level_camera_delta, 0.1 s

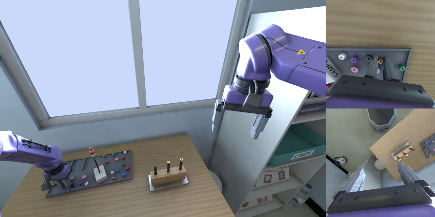R 202 249 301, 0 100 0, -97 0 25, 94. L -489 679 391, 0 100 0, -100 0 -5, 19. Base. Camera 698, 0 51 86, 100 0 0

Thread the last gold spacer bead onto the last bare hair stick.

R500500500 L500501500500500500481 B500500500
